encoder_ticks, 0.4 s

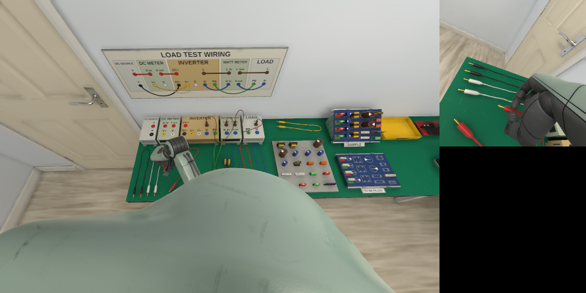R joints -43 0 109 21 -85 -36, 340 361 75, -4 -8 -100, 13 99 -8, 0, tips 22 44 127, 26 67 130, 8 55 76, -14 52 67. Torso joints 727. Base. Head 15 61. Camera 93 17 888, 46 12 -88, 26 -97 0
1559,2050,3294,2288,1084,1639,0,22,44,127,26,67,130,8,55,76,-14,52,67,727,0,0,2048,2220,2747

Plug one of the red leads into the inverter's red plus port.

1514,2064,3356,2111,1112,1635,0,26,64,117,29,46,116,8,55,75,-14,52,67,727,0,0,2048,2221,2747
